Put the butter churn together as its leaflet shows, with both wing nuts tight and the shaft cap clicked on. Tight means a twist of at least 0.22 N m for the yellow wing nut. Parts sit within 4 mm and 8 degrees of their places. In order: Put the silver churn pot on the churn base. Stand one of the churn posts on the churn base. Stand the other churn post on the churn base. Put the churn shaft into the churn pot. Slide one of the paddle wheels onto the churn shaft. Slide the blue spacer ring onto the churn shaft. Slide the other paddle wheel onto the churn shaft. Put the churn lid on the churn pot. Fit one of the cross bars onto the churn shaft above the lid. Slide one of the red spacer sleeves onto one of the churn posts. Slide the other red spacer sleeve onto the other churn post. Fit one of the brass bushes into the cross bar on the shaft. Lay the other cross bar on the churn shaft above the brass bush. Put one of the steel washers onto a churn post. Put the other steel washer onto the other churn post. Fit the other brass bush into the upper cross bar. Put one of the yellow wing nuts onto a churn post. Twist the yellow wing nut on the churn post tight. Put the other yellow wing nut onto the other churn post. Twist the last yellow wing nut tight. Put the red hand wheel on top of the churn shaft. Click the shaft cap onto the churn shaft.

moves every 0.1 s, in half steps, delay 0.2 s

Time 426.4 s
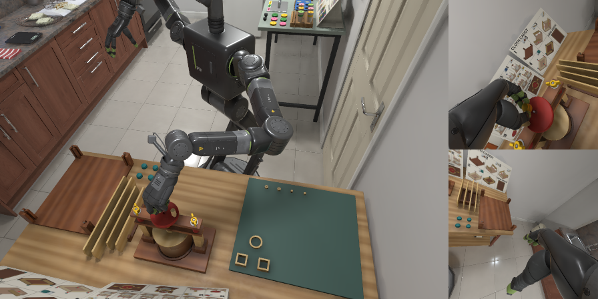C548 R382650542500600500426500433096t515488623i521606624m504606625r487607622l472604602e409618636 L444687363500600500565500576012t515467624i525439625m506442625r490457555l478458551e533655405

L500500500
hold
Lt503476491i497513496
hold
hold
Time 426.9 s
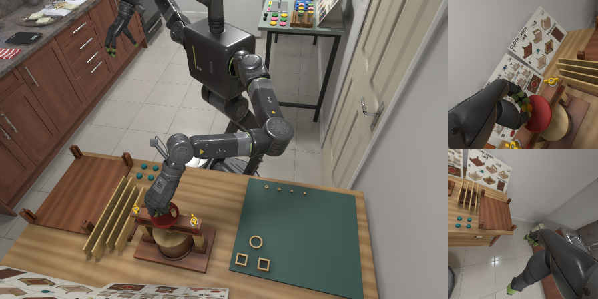C548 R382650543500600500426500433096t515488623i521606624m504606625r487607622l472604602e409618636 L444688364499600500565501576012t515467624i525439625m506442625r490457555l478458551e534655405

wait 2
L503500500
L503504500499500498500
L503508500
L501510502500500497500
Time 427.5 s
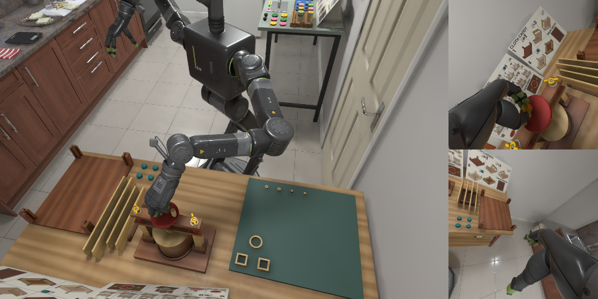C548 R382650542500600500426500433096t515488623i521606624m504606625r487607622l472604602e409618636 L444689364499600500565501576012t515467624i524439625m506442625r490457555l478458551e534655405

L500510500500500497500
L500510500
L500510500
L500510500
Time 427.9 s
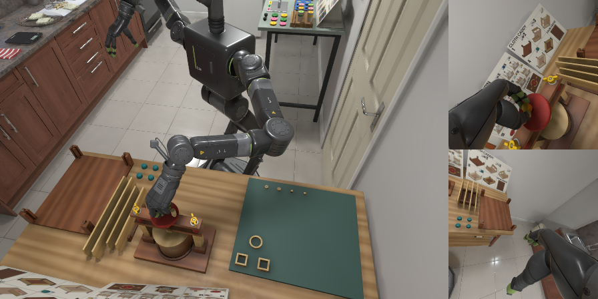C548 R382650542500600500426500433096t515488623i521606624m504606625r487607622l472604602e409618636 L444691364501600500565500576012t515467624i524439625m506442625r490457555l478458551e534656405

L500510500
L500510500
L500510500
L500510500
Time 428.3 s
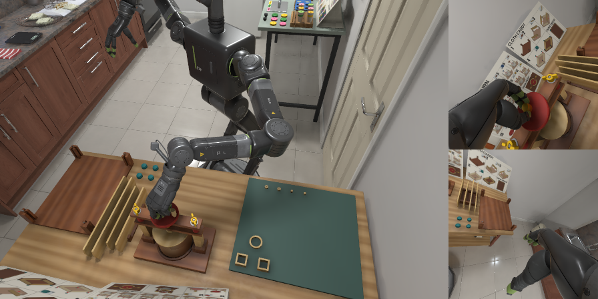C548 R382650542500600500426500433096t515488623i521606624m504606625r487607622l472604602e409618636 L444693364501600500565500576012t515467624i524439625m506442625r490457555l478458551e534657405

L500510500t503480493i497512495m499510495
L500512500t503479492i497513495m499511495
L500516500t503476491i497514495
L502518499m500511495
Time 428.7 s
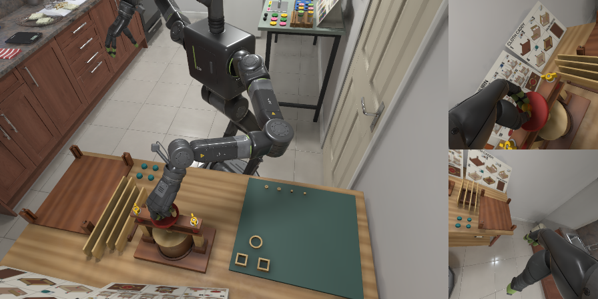C548 R382650543500600500426500433096t515488623i521606624m504606625r487607622l472604602e409618636 L444694364501600499565500576012t516467624i524439625m506442625r490457555l478458551e535657406

L502520499i498513495
L502518499500500497500
L499500496500500500500
L500500497502500499500
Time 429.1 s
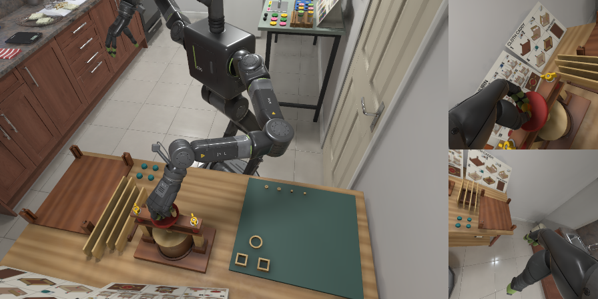C548 R382650543500600500426500433096t515488623i521606624m504606625r487607622l472604602e409618636 L444695364500600499565501576012t516467624i524439625m506442625r490457555l478458551e535657406

hold
hold
hold
hold
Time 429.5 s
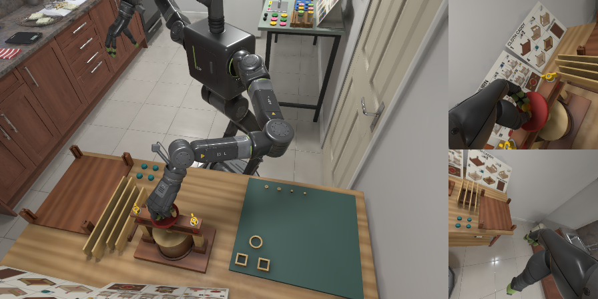C548 R382650543500600500426500433096t515488623i521606624m504606625r487607622l472604602e409618636 L444694364501600499565500576012t516467624i524439625m506442625r490457555l478458551e535657406

Lt501479492i497511496m499509495
L500502500t500491497i499505498m500504498
Lt500501500i501500500m500499500
Li501499500
Lt500501500i500498500m500498500
Lt500502500i499498500m500498500
Lt500504500i500496500m500495500
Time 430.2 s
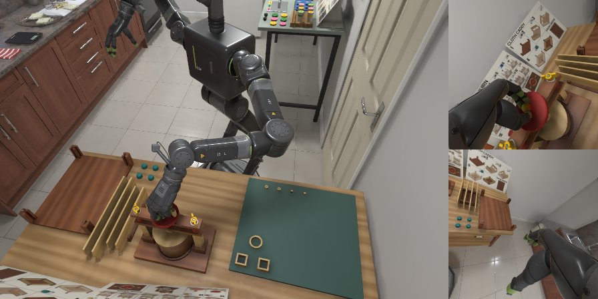C548 R382650543500600500426500433096t515488623i521606624m504606625r487607622l472604602e409618636 L444695364501600499565500576016t516469624i525437625m506441625r490457555l478458551e535657406

Lt500508500i500491500m500489500r500501502l500500503
Lt499506500i500493500r500502506l501502505
Li499497500r500502504l501503506
Lm500498500r500502506l501501503
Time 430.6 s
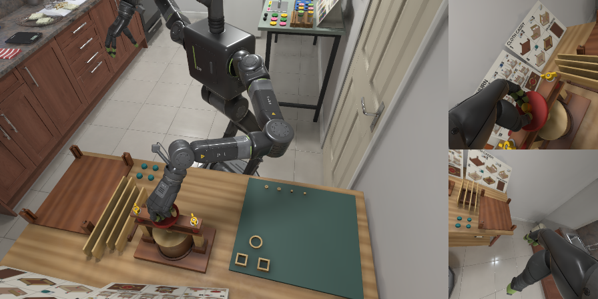C548 R382650542500600500426500433096t515488623i521606624m504606625r487607622l472604602e409618636 L444695364501600499565500576028t516475624i525430625m506433625r490457557l478458552e535657406

Lr500501505l500500502
Ll500500502
hold
L500496500r500500502
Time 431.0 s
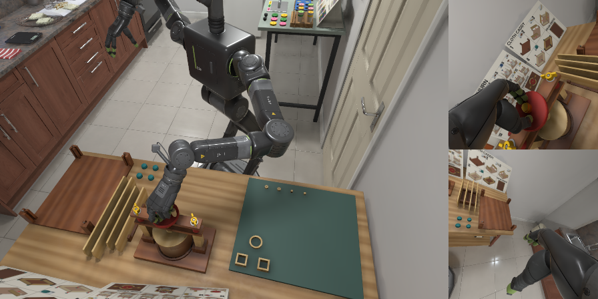C548 R382650543500600500426500433096t515488623i521606624m504606625r487607622l472604602e409618636 L444695364501600499565500576033t515477624i524429625m506429625r490460564l478460557e535657406

L500488500
L500474500l501501501
L500458500
L498444501
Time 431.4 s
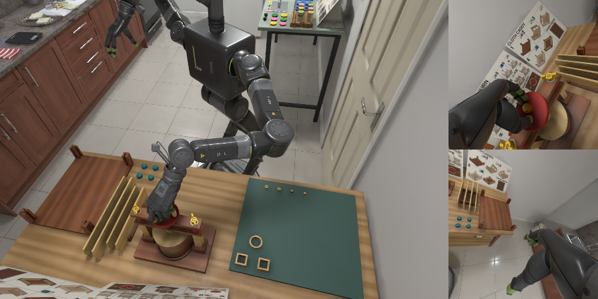C548 R382650542500600500426500433096t515488623i521606624m504606625r487607622l472604602e409618636 L444692364501600499565500576033t515477624i524430625m506429625r490460566l479461559e535657406

L501444502
L506456505
L516464516
L530464528
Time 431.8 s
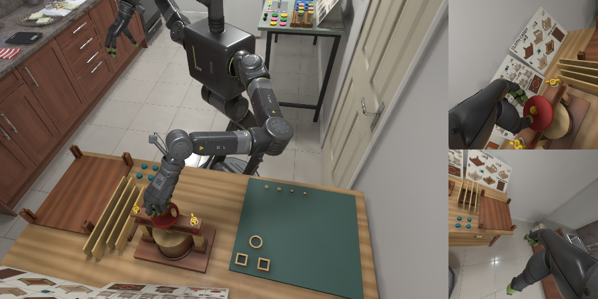C548 R382650543500600500426500433096t515488623i521606624m504606625r487607622l472604602e409618636 L445683364501600499565500576033t515477624i524430625m506429625r490460566l479461560e534654405

L540460535
L545460539
L539466534
L527474525
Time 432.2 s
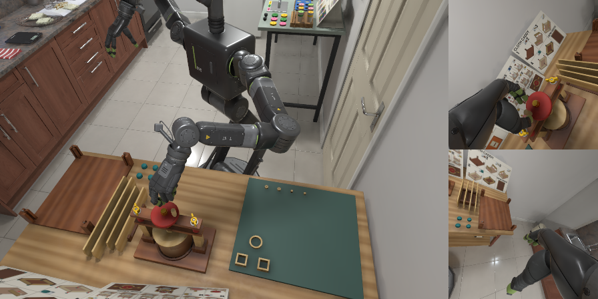C548 R382650543500600500426500433096t515488623i521606624m504606625r487607622l472604602e409618636 L453675371500600499565501576033t515477624i524430625m506429625r490460566l479461560e541652406

L515486514
hold
hold
hold
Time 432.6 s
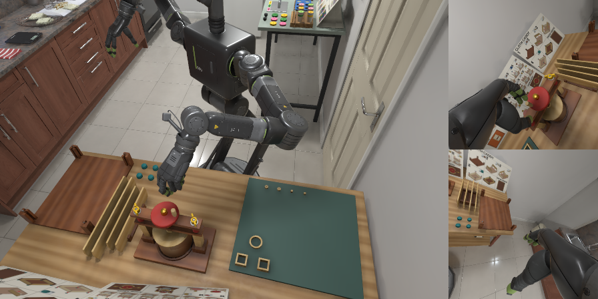C548 R382650543500600500426500433096t515488623i521606624m504606625r487607622l472604602e409618636 L456672374501600499565500576033t515477624i524430625m506429625r490460566l479461560e544650407

hold
hold
hold
hold
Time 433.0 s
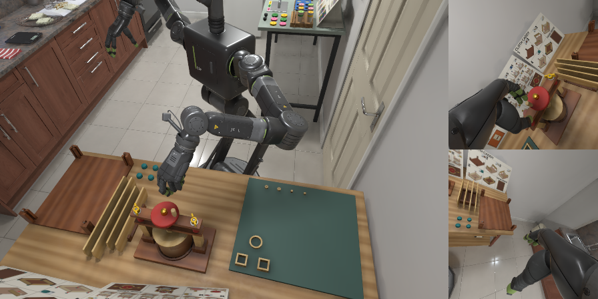C548 R382650543500600500426500433096t515488623i521606624m504606625r487607622l472604602e409618636 L456672374501600499565500576033t515477624i524430625m506429625r490460566l479461560e544650407

hold
hold
hold
hold
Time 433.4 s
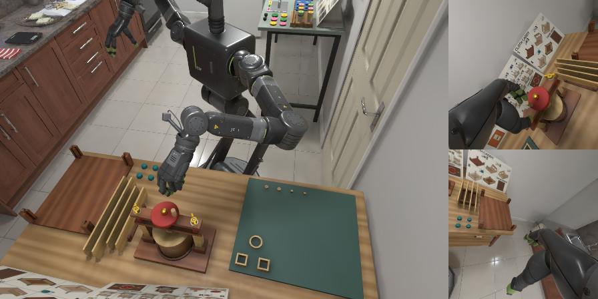C548 R382650543500600500426500433096t515488623i521606624m504606625r487607622l472604602e409618636 L456672374501600499565500576033t515477624i524430625m506429625r490460566l479461560e544650407

hold
hold
hold
hold
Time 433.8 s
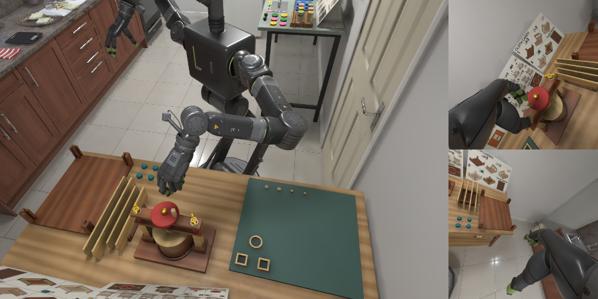C548 R382650543500600500426500433096t515488623i521606624m504606625r487607622l472604602e409618636 L456672374501600499565500576033t515477624i524430625m506429625r490460566l479461560e544650407

done
